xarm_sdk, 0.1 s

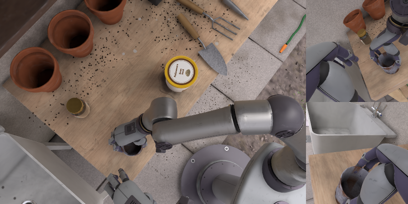R 582 16 52, -14 22 -97, 85 53 0, 62, tips 17 6 137, 25 84 138, 6 86 138, -14 80 134. L 502 115 213, 0 0 -100, -97 23 0, 106, tips 17 12 136, 28 -115 137, 5 -116 138, -18 -116 134. Camera 499 6 975, 8 -18 -98, -91 -42 0
right.set_servo_cartesian([581.8, 15.6, 52.4, -179.7, -15.0, 121.6])
right.set_gripper_position(503)
right.move_thumb(17.0, 6.3, 137.2)
right.move_index(25.5, 84.4, 138.1)
right.move_middle(5.5, 86.1, 137.9)
right.move_ring(-14.4, 79.8, 133.9)
left.set_servo_cartesian([502.5, 114.6, 212.8, -180.0, 0.0, -103.0])
left.set_gripper_position(850)
left.move_thumb(16.5, 12.1, 135.8)
left.move_index(28.4, -114.9, 137.3)
left.move_middle(5.5, -115.6, 137.8)
left.move_ring(-17.6, -116.0, 133.8)

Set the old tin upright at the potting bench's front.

right.set_servo_cartesian([581.8, 15.5, 51.5, -179.6, -15.0, 121.5])
right.set_gripper_position(508)
right.move_thumb(17.0, 5.2, 137.2)
right.move_index(25.5, 85.5, 138.1)
right.move_middle(5.5, 87.1, 137.8)
right.move_ring(-14.4, 80.8, 133.9)
left.set_servo_cartesian([502.6, 114.5, 212.8, -180.0, 0.0, -103.0])
